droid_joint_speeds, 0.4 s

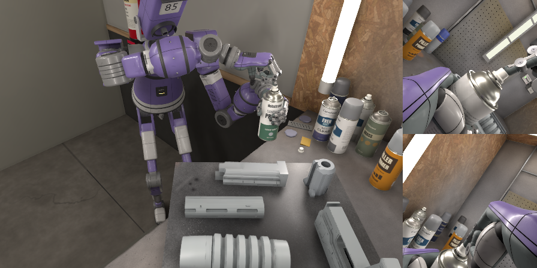R joints 137 0 -83 83 -115 35 -134, 501 301 299, 26 52 -81, 40 71 58, 0, tips 21 44 80, 17 49 125, 6 44 74, -10 40 67. L joints 44 15 31 132 46 -70 71, 529 287 202, 68 -73 -9, -73 -69 1, 29, tips 9 -18 122, 20 -65 123, 4 -59 124, -12 -68 121. Torso joints 387. Camera 1178 -107 689, -76 20 -61, 26 97 -1

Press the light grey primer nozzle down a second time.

[0.15, 0.27, 0.10, 0.24, 0.13, 0.16, 0.04, 1.00, 0.000, 0.000, 0.000, 0.000, 0.007, 0.003, 0.000, 0.000, 0.000, 0.000, 0.000, 0.000, -0.03, 0.11, 0.16, -0.10, 0.13, -0.03, -0.05, 0.85, 0.000, 0.000, 0.000, 0.000, 0.000, 0.000, 0.000, 0.000, 0.000, 0.000, 0.000, 0.000, 0.000]
